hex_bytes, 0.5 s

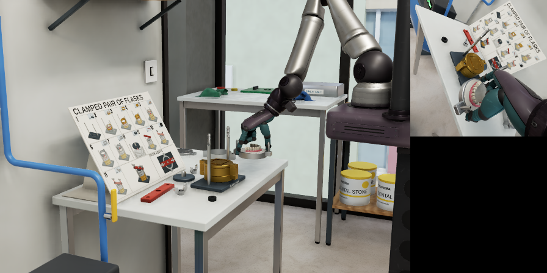R 152 386 1636, -3 99 12, -99 -1 -16, 59, tips 16 -3 125, 15 98 126, 6 45 63, -10 42 57, -22 41 51. Camera 482, 0 20 98, 100 0 0

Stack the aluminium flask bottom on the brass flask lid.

A50B357398237F989B8C2800800800800800800800800800800800800800800800
